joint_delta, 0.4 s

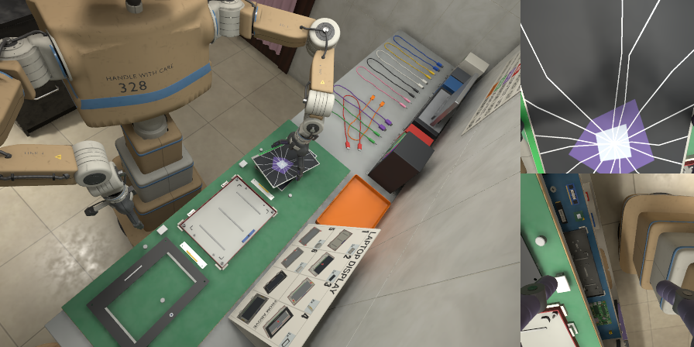R joints 103 36 -110 119 -66 3 -7, 339 -202 99, 0 14 -99, -100 1 0, 90, tips 0 -54 146, 0 53 147. L joints 104 46 -125 93 -59 13 -43, 409 348 64, 0 -12 -99, 100 0 0, 126, tips 0 78 143, 0 -80 144. Torso joints 552. Base. Camera 735 -240 1012, -30 43 -85, 55 81 21

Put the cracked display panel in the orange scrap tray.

R500499500498500501499500t500499500i500500500 L500499500498500501500500t500492503i500513505 B450551366
